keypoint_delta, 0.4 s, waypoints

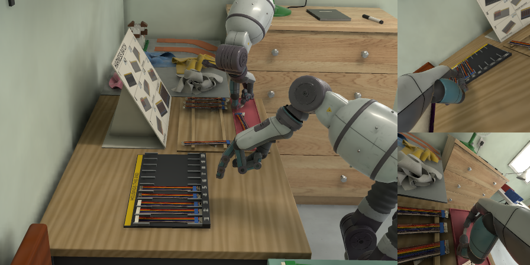R 171 684 1689, 4 100 5, 55 -6 83, 10, tips 24 36 133, 26 78 136, 8 54 83. L 146 619 1071, 2 100 -1, 100 -2 2, 0, tips 44 -96 117, 40 -136 150, 7 -50 81. Base. Camera 697, 1 42 91, 100 -3 0

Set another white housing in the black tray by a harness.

R486459470505499509498500489t500503499i500497499m500500499 L500500500t500500500i500500500m500500500 B500500500
